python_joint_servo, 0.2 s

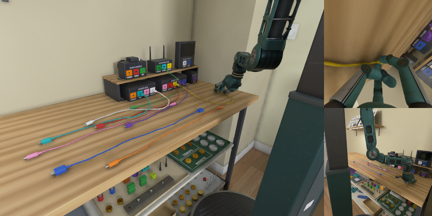R joints 33 2 85 3 -83 -40, 449 -156 9, 71 7 -70, 70 8 71, 20, tips 0 30 105, 11 6 151, -11 6 151. Torso joints 816. Base. Camera -311 623 370, 81 -41 -42, -45 -89 1
arm.servo_j([0.579, 0.030, 1.488, 0.056, -1.441, -0.690])
arm.gripper.move(0.020)
arm.move_thumb(0.000, 0.030, 0.105)
arm.move_index(0.011, 0.006, 0.151)
arm.move_middle(-0.011, 0.006, 0.151)
torso.move(0.816)
base.move(0.000, 0.000, 0.000)

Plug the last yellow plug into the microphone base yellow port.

arm.servo_j([0.564, 0.032, 1.540, 0.053, -1.497, -0.673])
arm.gripper.move(0.005)
arm.move_index(-0.007, -0.004, 0.138)
arm.move_middle(0.008, -0.005, 0.138)
